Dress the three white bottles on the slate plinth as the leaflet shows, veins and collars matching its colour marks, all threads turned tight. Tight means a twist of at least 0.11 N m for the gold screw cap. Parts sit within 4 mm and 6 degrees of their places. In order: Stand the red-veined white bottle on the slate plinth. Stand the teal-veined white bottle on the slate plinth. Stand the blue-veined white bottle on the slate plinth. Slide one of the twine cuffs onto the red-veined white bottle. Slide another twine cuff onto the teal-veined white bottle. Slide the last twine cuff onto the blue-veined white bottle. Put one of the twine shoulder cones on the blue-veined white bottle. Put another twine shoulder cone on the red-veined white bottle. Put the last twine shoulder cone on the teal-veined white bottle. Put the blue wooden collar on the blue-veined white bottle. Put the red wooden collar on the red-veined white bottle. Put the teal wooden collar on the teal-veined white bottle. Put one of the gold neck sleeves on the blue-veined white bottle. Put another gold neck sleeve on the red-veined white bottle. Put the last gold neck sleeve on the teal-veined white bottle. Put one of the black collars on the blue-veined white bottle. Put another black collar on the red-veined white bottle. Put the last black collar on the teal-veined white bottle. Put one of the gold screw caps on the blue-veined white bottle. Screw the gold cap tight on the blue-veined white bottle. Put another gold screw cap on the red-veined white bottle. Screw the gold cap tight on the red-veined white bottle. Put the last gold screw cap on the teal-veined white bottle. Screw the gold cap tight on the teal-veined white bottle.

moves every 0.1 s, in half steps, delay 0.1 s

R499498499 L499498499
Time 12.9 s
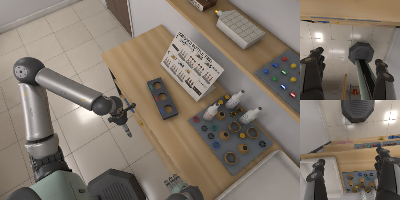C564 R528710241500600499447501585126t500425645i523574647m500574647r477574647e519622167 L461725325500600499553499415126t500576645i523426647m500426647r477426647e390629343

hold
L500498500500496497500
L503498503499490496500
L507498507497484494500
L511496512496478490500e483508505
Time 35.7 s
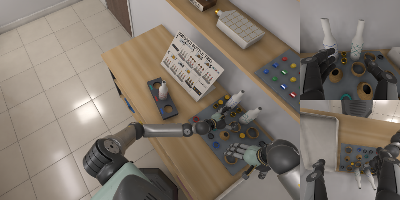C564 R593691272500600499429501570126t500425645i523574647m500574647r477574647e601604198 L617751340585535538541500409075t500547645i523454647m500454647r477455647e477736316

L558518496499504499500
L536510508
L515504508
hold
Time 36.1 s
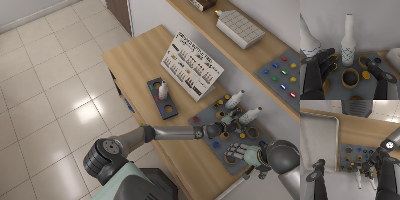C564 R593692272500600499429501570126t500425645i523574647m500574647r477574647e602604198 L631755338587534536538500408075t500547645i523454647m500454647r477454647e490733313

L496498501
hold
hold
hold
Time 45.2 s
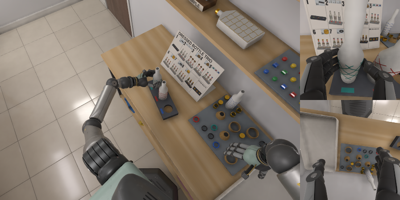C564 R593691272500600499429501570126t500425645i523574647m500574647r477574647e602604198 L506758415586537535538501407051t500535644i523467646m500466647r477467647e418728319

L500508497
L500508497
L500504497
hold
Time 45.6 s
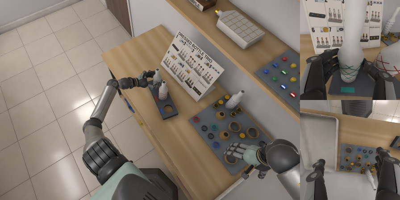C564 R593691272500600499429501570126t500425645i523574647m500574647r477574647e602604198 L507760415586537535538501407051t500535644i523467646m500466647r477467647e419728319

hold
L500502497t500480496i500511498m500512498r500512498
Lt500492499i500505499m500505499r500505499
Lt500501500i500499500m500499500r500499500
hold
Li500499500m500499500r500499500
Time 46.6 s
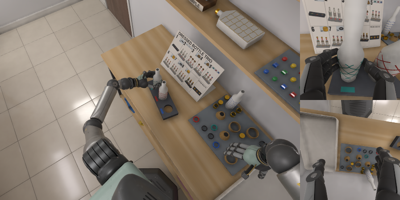C564 R593692272500600499429501570126t500425645i523574647m500574647r477574647e602604198 L507761415586537535538501407057t500538645i523464647m500464647r477464647e419728319

Lt500505500
hold
Li500499500
L499496496
L479492489
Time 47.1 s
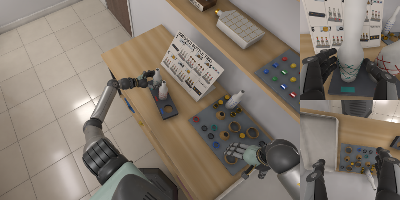C564 R593691272500600499429501570126t500425645i523574647m500574647r477574647e602604198 L507761415586537535538501407067t500543645i523458647m500458647r477458647e419728319

L456486480
L434482471
L423480464t500501500i500499500m500499500r500499500
L432478456t500504500i500496500m500496500r500496500
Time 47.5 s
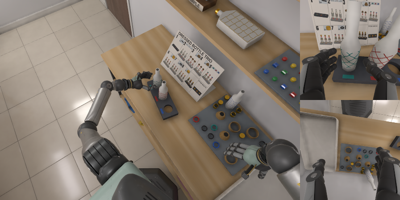C564 R593691272500600499429501570126t500425645i523574647m500574647r477574647e602604198 L496758410586537536538501407067t500543645i523458647m500458647r477458647e413727314

L453478448
L484476428
L511474404501500499500
L538474396m500499500e492526422
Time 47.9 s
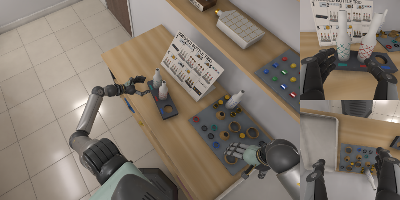C564 R593691272500600499429501570126t500425645i523574647m500574647r477574647e602604198 L488753397586537536538501407074t500547645i523455647m500455647r477455647e404728302

L560476396
L576480405
L587484417
L598488426
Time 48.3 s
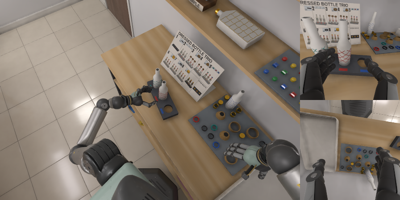C564 R593691272500600499429501570126t500425645i523574647m500574647r477574647e601604198 L502749376586536536538501408075t500547645i523455647m500454647r477454647e405734286

L603490435
L609490442
L610494452
L616496461
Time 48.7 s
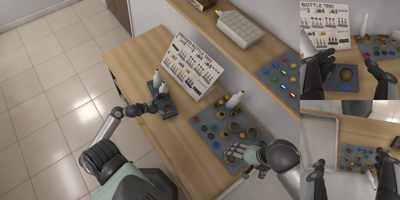C564 R593691272500600499429501570126t500425645i523574647m500574647r477574647e601604198 L525747363586536536538501408075t500547645i523454647m500454647r477454647e415741281

L617498468501500499500
L620500476
L621502483500500497500
L622504490
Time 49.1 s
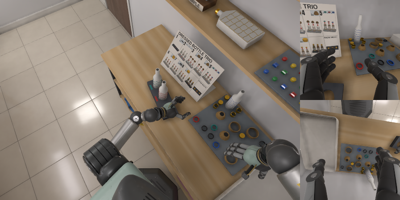C564 R593691272500600499429501570126t500425645i523574647m500574647r477574647e601604198 L551747357586535536538501408075t500547645i523454647m500454647r477454647e434748282

L621506497
L622508504
L620512511
L615512515
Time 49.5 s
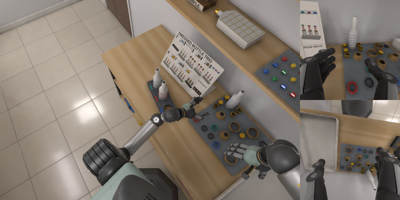C564 R593692272500600499429501570126t500425645i523574647m500574647r477574647e601604198 L579749357587535536538500407075t500547645i523454647m500454647r477454647e456750285

L615514521500500497500
L602516524
L591516526
L569514524
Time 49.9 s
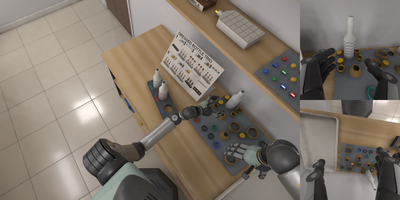C564 R593692272500600499429501570126t500425645i523574647m500574647r477574647e601604198 L603753362587534535538500407075t500547645i523454647m500454647r477454647e476746291

L543512518
L518506511
hold
L496498501
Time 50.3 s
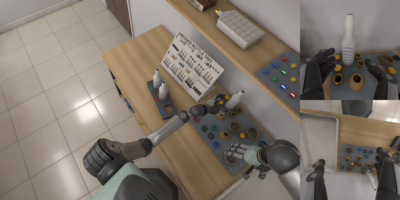C564 R593692272500600499429501570126t500425645i523574647m500574647r477574647e601604198 L612755365587534536538500407075t500547645i523454647m500454647r477454647e486742296

hold
hold
hold
L499500501
L497500503
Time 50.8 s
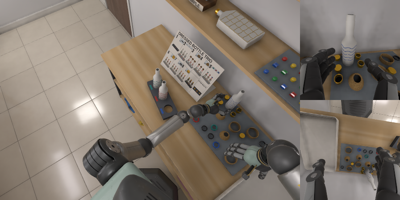C564 R593692272500600499429501570126t500425645i523574647m500574647r477574647e601604198 L612755365587534536538500407075t500547645i523454647m500454647r477454647e486742296

hold
L496498501
hold
hold
